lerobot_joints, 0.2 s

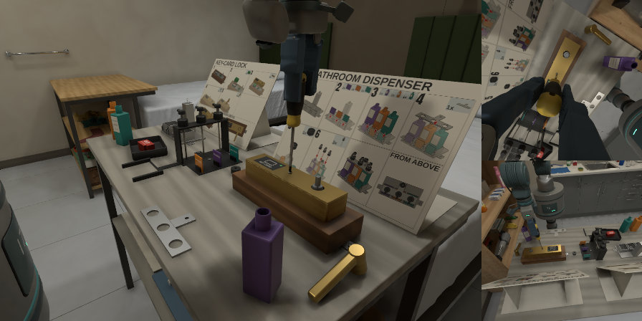R joints 11 37 92 0 51 -106, 611 -116 256, 0 0 -100, -100 -8 0, 31. Torso joints 262. Camera 195 -447 357, 60 69 -40, 75 -66 -2
{"j1.pos": 11.3, "j2.pos": 36.5, "j3.pos": 92.4, "j4.pos": 0.1, "j5.pos": 51.0, "j6.pos": -105.8, "grip.pos": 34, "t1.pos": 262.3}

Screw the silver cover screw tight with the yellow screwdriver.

{"j1.pos": 10.2, "j2.pos": 36.2, "j3.pos": 93.8, "j4.pos": -0.4, "j5.pos": 50.2, "j6.pos": -73.0, "grip.pos": 24, "t1.pos": 262.1}
